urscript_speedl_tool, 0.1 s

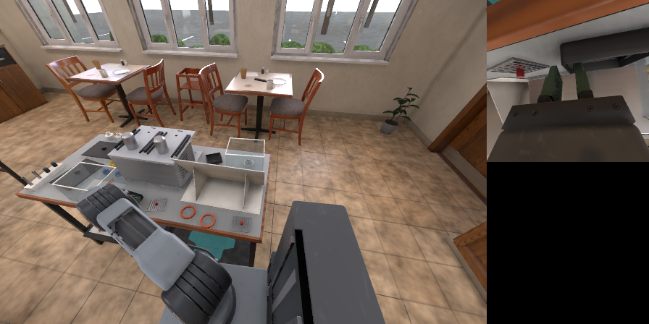R -549 754 524, 20 77 61, -95 1 30, 24. Base. Head -83 43. Camera 1530, 0 68 73, 100 0 0

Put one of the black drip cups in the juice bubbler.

speedl(in_tool([0.000, 0.000, 0.000, 0.00, 0.00, 0.00]), a=5)
rq_move(254)
set_base([0.000, 0.000, 0.00])
set_head([0.00, 0.00])
